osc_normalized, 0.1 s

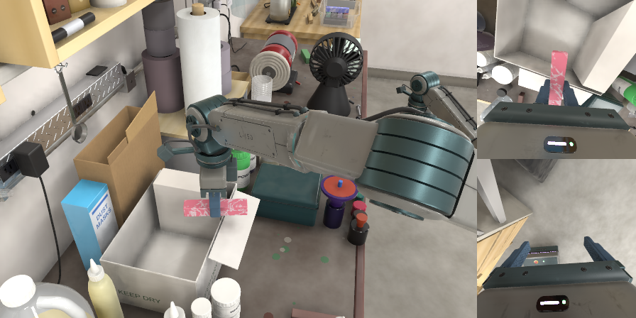R 725 -239 854, 0 0 -100, 0 -100 0, 110. L 532 644 1087, 0 0 -100, 88 -48 0, 24. Camera 0 899 1656, 69 -40 -61, -50 -86 0

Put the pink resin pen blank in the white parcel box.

[0.000, 0.000, 0.000, 0.000, 0.000, 0.000, -1.00, 0.037, 0.104, -0.007, -0.007, 0.010, -0.023, 0.99]
